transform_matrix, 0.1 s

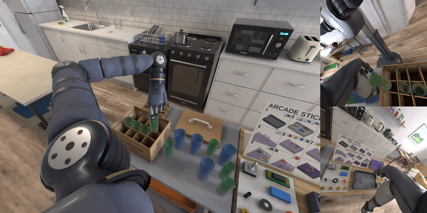R 451 -217 1270, 0 0 -100, 100 0 0, 96, tips 15 -12 123, 21 106 124, 4 106 125, -13 107 122, -28 104 102. L 323 427 1050, 0 0 -100, 60 80 0, 24, tips 15 -21 124, 15 -74 125, 6 -45 63, -10 -42 56, -22 -42 51. Base. Head 54 42. Camera 99 68 1474, 43 60 -67, 81 -58 0
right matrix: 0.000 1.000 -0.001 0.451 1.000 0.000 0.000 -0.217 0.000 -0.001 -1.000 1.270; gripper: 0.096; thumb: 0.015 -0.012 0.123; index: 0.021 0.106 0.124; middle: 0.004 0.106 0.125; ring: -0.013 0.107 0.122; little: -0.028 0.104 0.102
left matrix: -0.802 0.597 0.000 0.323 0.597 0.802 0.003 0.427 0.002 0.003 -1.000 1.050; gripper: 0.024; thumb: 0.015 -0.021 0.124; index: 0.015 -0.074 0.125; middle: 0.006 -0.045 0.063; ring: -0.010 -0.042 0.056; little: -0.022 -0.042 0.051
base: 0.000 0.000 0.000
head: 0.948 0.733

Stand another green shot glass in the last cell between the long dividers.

right matrix: 0.000 1.000 0.000 0.451 1.000 0.000 0.000 -0.217 0.000 0.000 -1.000 1.270
left matrix: -0.803 0.596 0.000 0.322 0.596 0.803 0.005 0.427 0.003 0.004 -1.000 1.049; gripper: 0.008; thumb: 0.016 -0.035 0.121; index: 0.017 -0.059 0.122; ring: -0.011 -0.043 0.056; little: -0.021 -0.042 0.051
head: 0.946 0.733
